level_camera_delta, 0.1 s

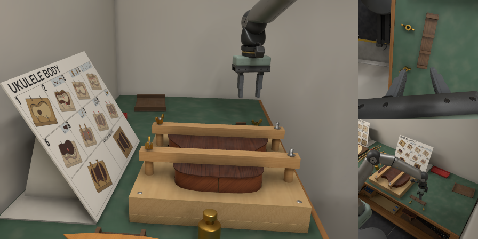R 228 277 1143, 0 100 -1, -99 0 -15, 47. Base. Camera 398, 0 31 95, 100 -1 0

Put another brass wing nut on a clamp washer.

R533524533501484500501
